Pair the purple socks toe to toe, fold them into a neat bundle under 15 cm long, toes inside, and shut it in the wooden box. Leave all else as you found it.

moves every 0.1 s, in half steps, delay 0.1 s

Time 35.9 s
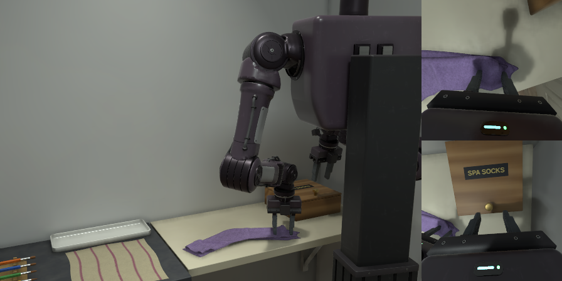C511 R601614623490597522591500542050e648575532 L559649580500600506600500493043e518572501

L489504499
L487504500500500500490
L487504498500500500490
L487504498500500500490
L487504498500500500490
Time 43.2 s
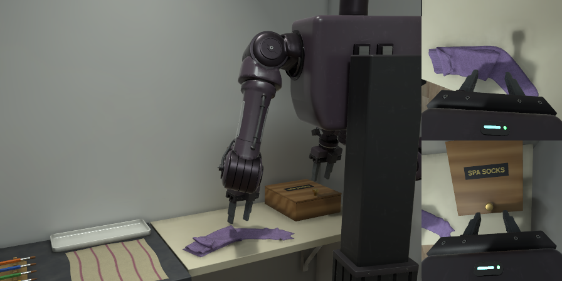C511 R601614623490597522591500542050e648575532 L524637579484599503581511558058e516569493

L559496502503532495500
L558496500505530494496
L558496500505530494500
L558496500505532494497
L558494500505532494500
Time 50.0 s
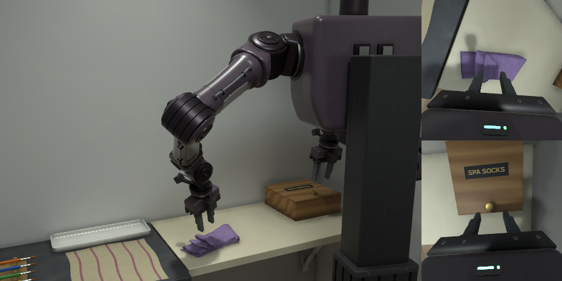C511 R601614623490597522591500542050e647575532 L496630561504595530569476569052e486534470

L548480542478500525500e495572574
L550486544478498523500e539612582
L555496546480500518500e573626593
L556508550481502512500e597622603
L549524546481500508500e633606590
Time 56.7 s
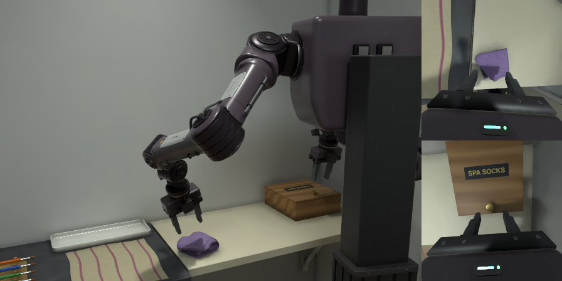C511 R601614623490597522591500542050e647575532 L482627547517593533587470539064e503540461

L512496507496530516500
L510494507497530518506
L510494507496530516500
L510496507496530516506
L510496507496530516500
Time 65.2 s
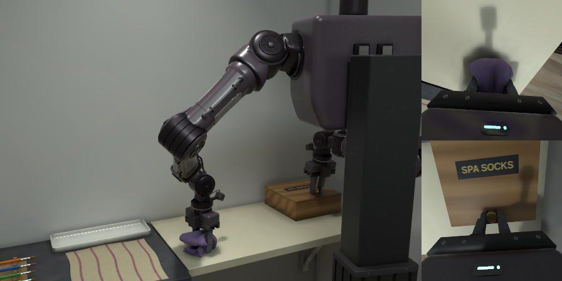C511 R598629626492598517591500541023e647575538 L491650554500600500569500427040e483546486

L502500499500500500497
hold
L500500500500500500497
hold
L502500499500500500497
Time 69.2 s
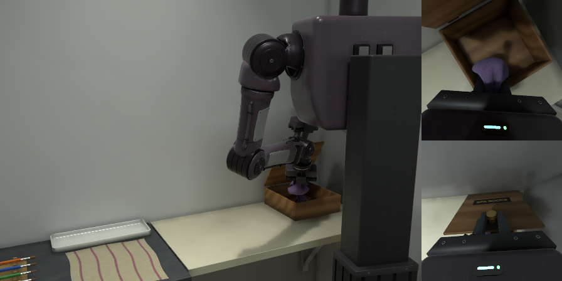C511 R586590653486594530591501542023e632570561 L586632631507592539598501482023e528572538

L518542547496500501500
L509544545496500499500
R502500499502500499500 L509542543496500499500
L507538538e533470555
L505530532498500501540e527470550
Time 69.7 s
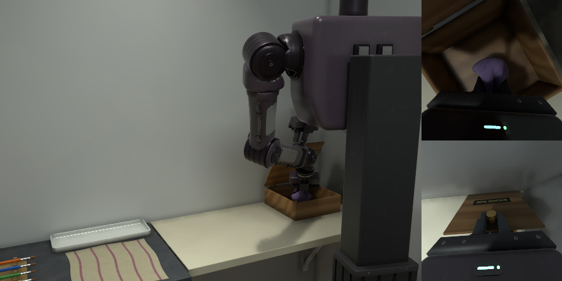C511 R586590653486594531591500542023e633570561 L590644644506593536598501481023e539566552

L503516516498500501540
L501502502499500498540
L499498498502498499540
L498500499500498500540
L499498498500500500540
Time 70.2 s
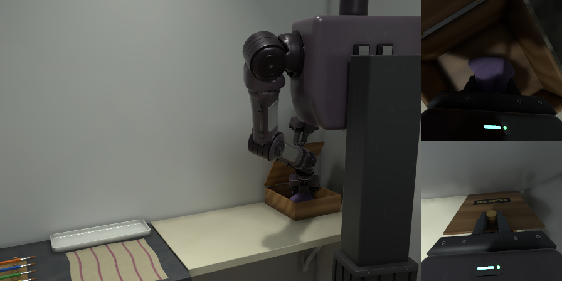C511 R586590653486594531591500541023e633570561 L590647646506593535598500482065e541564555

L499498498500500500540
L499498498500500500527
hold
hold
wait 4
L497500497
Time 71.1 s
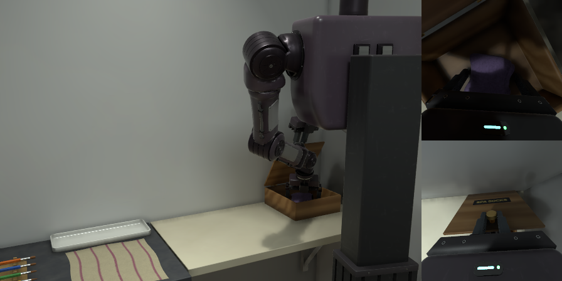C511 R586590653486594531591500542023e633570561 L590646646506593535598500482106e541564555

hold
hold
L499492496
L500472492502500499500
L497452484504500499500
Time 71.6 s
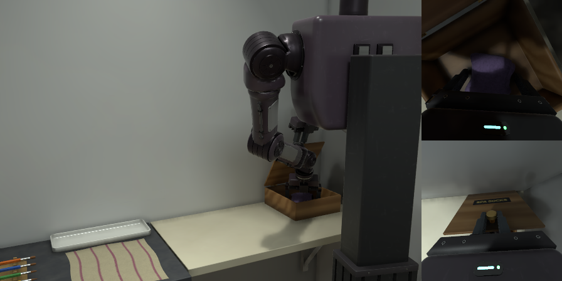C511 R586590653486594531591500542023e633570561 L590644645506593536598500482106e539565553

L497440476508500498500
L495436470510500497500
L493436460512500499500
L490440453514500498500
L494462466510500497500
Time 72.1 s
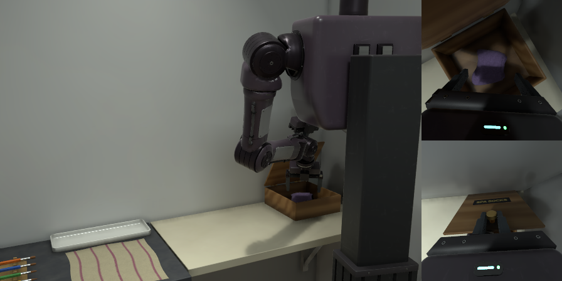C511 R586590653486594531591500542023e633570561 L588627636508589545598500482106e527571541

hold
hold
hold
hold
R501500498 L499498496
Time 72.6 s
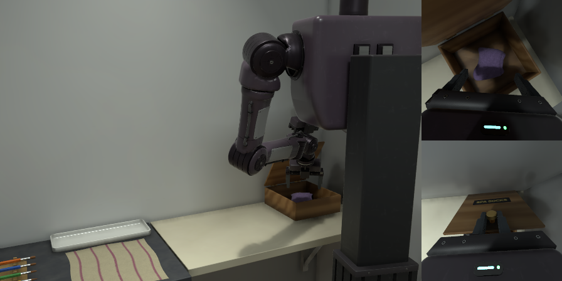C511 R586590653486594531591500542023e633570561 L588626635509588546598500482106e526571540

L482496482
R501502498 L450494458
R501502496 L427492442
L421492438501500502500
R501502496500502500500 L423492437e442494431
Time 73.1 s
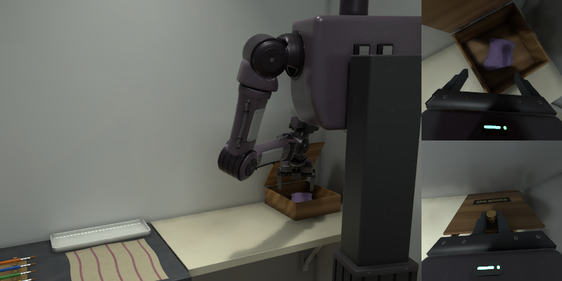C511 R586590652486594531591500541023e633570560 L575624624509588546598500481106e515572527

L424492439e446490428
R501502496 L424494439e457486425
R502504493499500498500 L424494439496500501500e469484424
R504508486498500499500 L424492441494500502500
R506510479 L423492443492500502500
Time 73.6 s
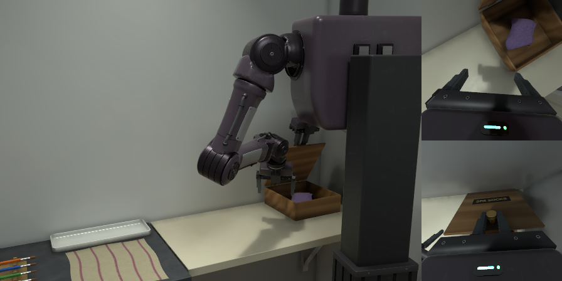C511 R587591651487594530591500541023e634571559 L553622607508589545598500481106e503568506

R509514474498500499500 L423492443490500501500
R512518469498500499500 L423492443488498501500
R515526464498500499500 L423494443488498503500
R518534455496500499500 L425494443488500503500
R522548448493500498500 L435494448488500501500
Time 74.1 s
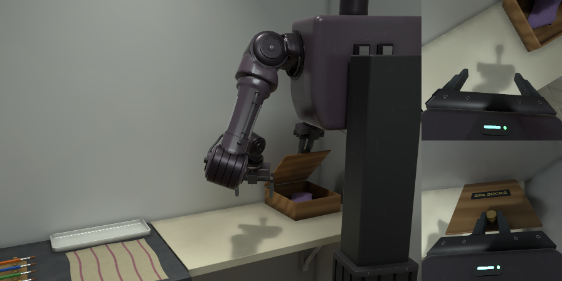C511 R590596644488595528591500541023e637573554 L534620593506593537598501481106e508566491

R524560445493500498500 L454496464e519504494
R524570445493500498500 L475500480496500501500
R523578450493498496500
R517574459493498496500 L499500498498498501500
R514566471493500498500
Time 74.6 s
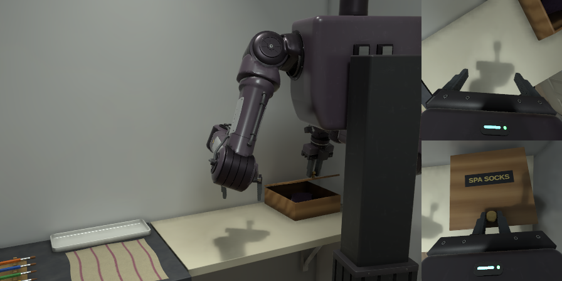C511 R596617629491597521591500541024e645575539 L525619586506595532598500481106e513566487

R510550478
R506532486498500499500
R504520493498500499500
R503512495
R503508497
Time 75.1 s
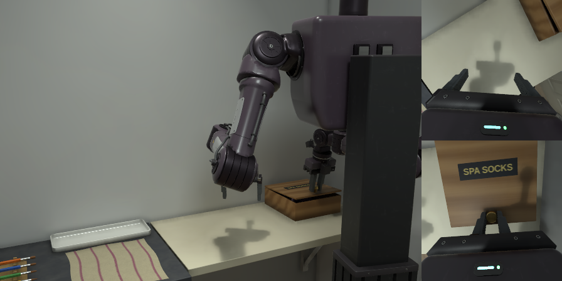C511 R598627626492598519591500541023e647575537 L525619586506595532598500482106e513566488

R503506497
R503504497
R503502497498500499500
R503504497
hold
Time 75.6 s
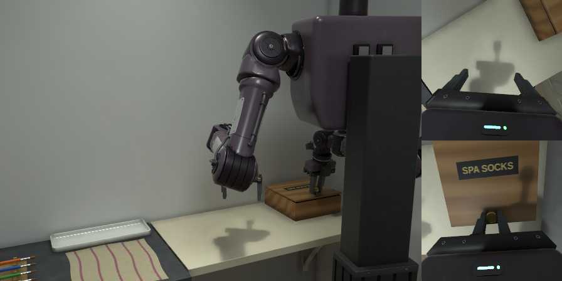C511 R598628626492598517591500541023e647575537 L525619586506595532598500482106e513566488

R501502498
R503502497
hold
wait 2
R501500498
L504498499
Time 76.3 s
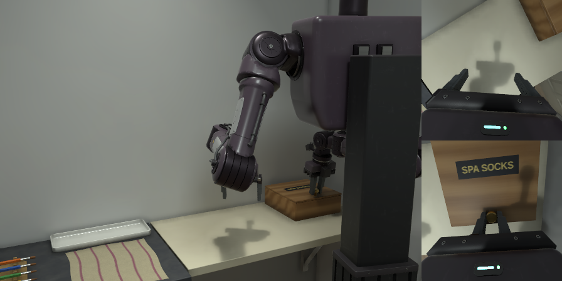C511 R598629626492598518591500541023e647575537 L525619586506595532598500482106e513566488

hold
L504498499
hold
hold
R501502498500500500524
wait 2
L502500499
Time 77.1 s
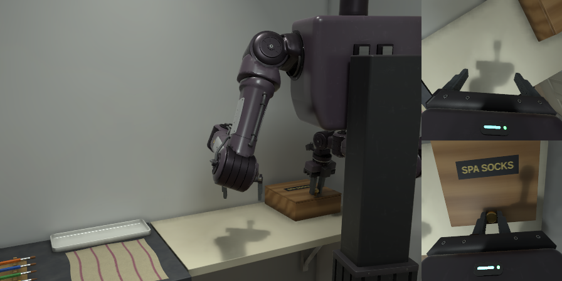C511 R598629626492598518591500541023e647575537 L525619586506595532598500482106e513566488

hold
R502498499
R504492499
R506464492502500501500
R509434483507500502500
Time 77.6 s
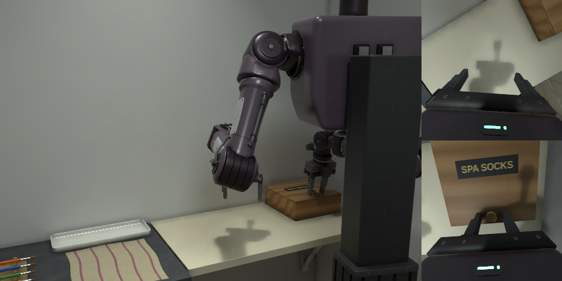C511 R598626625492598518591500541047e647575536 L525619587506595532598500482106e513566488

R513422473507500504500
R516426464505500503500
R521440452
R524454447
R516474464
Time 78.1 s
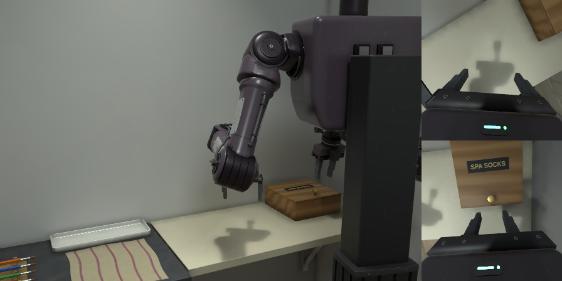C511 R603608614490597522591500541047e651574525 L525619586506595532598500482106e513566488

hold
hold
R500500500
hold
hold
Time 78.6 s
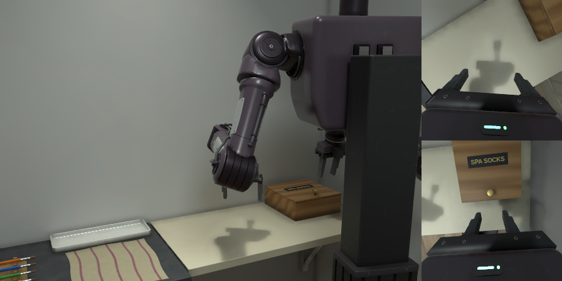C511 R604607613490597522591500541047e652574524 L525619587506595532598500482106e513566488

hold
hold
hold
hold
hold
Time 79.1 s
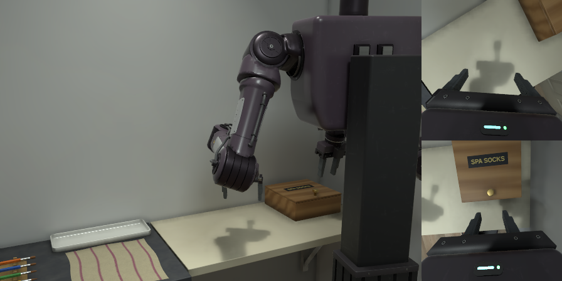C511 R604607613490597522591500541047e652574524 L525619586506595532598500482106e513566488

hold
hold
hold
hold
hold
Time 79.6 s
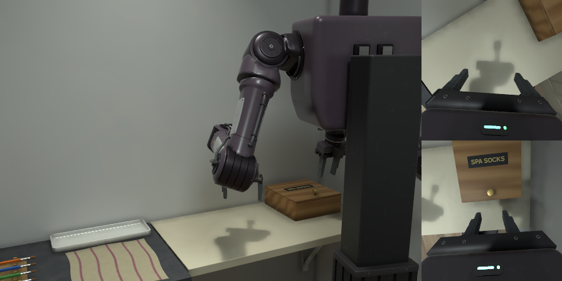C511 R604607613490597522591500541047e652574524 L525619586506595532598500482106e513566488

done
